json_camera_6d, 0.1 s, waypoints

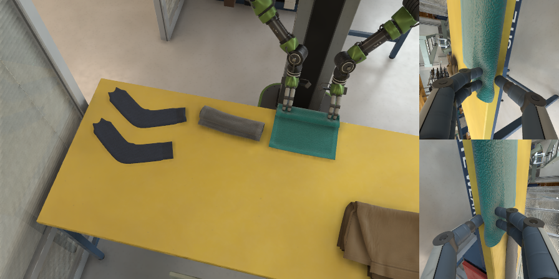R 343 -141 1787, -18 98 5, -15 2 -99, 18, tips 0 -17 146, 12 17 147, -12 18 147. L 535 -104 1760, -18 98 4, 14 -2 99, 19, tips 0 18 145, 12 -19 147, -12 -18 147. Base. Camera 2328, -3 -47 -88
{"right": {"position": [0.343, -0.141, 1.787], "rotation": [0.972, 0.188, -0.142, -0.148, 0.019, -0.989], "gripper": 0.018, "thumb": [0.000, -0.017, 0.146], "index": [0.012, 0.017, 0.147], "middle": [-0.012, 0.018, 0.147]}, "left": {"position": [0.535, -0.104, 1.760], "rotation": [-0.973, -0.187, 0.137, 0.143, -0.019, 0.990], "gripper": 0.019, "thumb": [0.000, 0.018, 0.145], "index": [0.012, -0.019, 0.147], "middle": [-0.012, -0.018, 0.147]}, "base": [0.000, 0.000, 0.000]}

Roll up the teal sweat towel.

{"right": {"position": [0.342, -0.142, 1.783], "rotation": [0.972, 0.189, -0.142, -0.148, 0.020, -0.989], "gripper": 0.000, "thumb": [0.000, -0.012, 0.145], "index": [0.012, 0.009, 0.146], "middle": [-0.012, 0.011, 0.147]}, "left": {"position": [0.535, -0.104, 1.757], "rotation": [-0.973, -0.186, 0.137, 0.145, -0.032, 0.989], "gripper": 0.000, "thumb": [0.000, 0.012, 0.145], "index": [0.012, -0.011, 0.146], "middle": [-0.012, -0.011, 0.146]}, "base": [0.000, 0.001, 0.000]}
